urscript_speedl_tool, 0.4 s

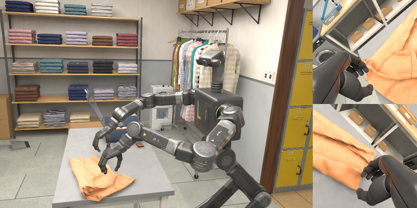R -286 653 1393, 0 100 0, -93 0 -37, 29, tips 15 25 123, 21 68 125, 4 71 125, -12 72 122, -28 74 109. L -182 595 1064, -3 100 0, 99 3 16, 31, tips 15 -25 124, 21 -70 126, 4 -71 125, -12 -72 122, -27 -74 109. Base. Camera 713, 1 26 97, 100 -4 0

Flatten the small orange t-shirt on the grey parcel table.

speedl(in_tool([0.003, 0.005, 0.030, -0.02, 0.01, -0.06]), a=5) # right
rq_move(167) # right
set_thumb([-0.002, -0.033, 0.008]) # right
set_index([0.000, 0.018, 0.005]) # right
set_middle([0.000, 0.006, 0.002]) # right
set_ring([0.000, 0.000, 0.000]) # right
set_little([0.000, 0.000, 0.000]) # right
speedl(in_tool([-0.035, -0.031, 0.069, -0.03, 0.00, -0.23]), a=5) # left
rq_move(167) # left
set_thumb([0.000, 0.000, 0.000]) # left
set_index([0.000, 0.000, 0.000]) # left
set_middle([0.000, 0.000, 0.000]) # left
set_ring([0.000, 0.000, 0.000]) # left
set_little([0.000, 0.000, 0.000]) # left
set_base([0.000, 0.000, 0.000])
